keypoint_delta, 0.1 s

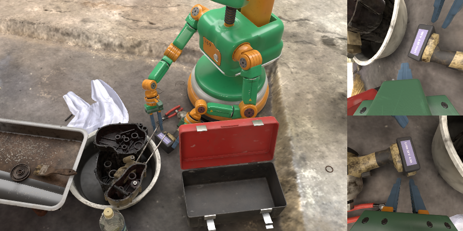R -87 1416 1028, 15 87 -47, -91 -6 -40, 23. L -6 1373 903, -50 79 -34, 26 52 81, 0. Camera 1459, -1 79 62, 100 1 0

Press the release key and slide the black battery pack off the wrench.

R500509497499500499498501501 L485523500511502488508500491
